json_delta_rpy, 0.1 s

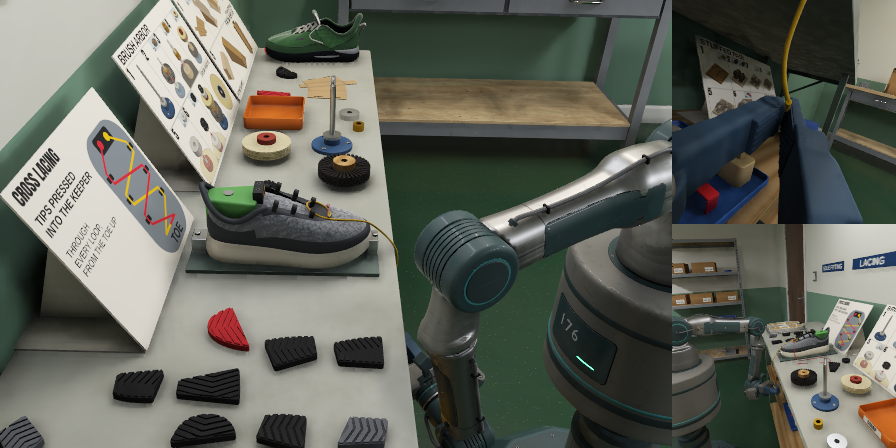R 429 -205 673, 20 -95 24, -98 -21 0, 2. Base. Camera 849 650 1502, -29 -79 -54, -94 34 2

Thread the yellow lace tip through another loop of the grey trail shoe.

{"arm": {"position": {"x": -1.1, "y": -2.8, "z": -0.6}, "grip": 0.00}}
